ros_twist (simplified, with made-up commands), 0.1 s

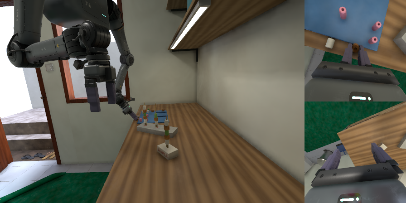R 239 -290 298, 0 0 -100, 0 100 0, 94. L 120 343 24, 58 13 -80, 29 -95 6, 21. Base. Camera 488 -696 394, -20 96 -21, 98 20 -6

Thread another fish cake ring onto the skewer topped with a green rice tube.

right_twist: {linear: {x: 0.000, y: 0.000, z: 0.000}, angular: {x: 0.00, y: 0.00, z: 0.00}}
right_gripper: {position: 0.094}
left_twist: {linear: {x: 0.012, y: 0.001, z: 0.111}, angular: {x: -0.01, y: 0.00, z: 0.09}}
left_gripper: {position: 0.020}
cmd_vel: {linear: {x: 0.000, y: 0.000}, angular: {z: 0.00}}
